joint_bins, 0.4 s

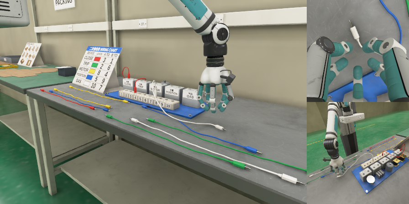R joints 38 77 53 -5 46 -119, 613 -443 77, 2 -9 -100, 10 99 -9, 38, tips 0 -27 146, 25 -8 146, 15 22 146, -16 22 147, -25 -9 146. Torso joints 851. Camera -80 -672 302, 77 57 -29, 59 -80 2

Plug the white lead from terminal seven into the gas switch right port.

133 133 122 129 127 165 61 128 128 128 128 128 128 128 128 128 128 128 128 128 128 128 128
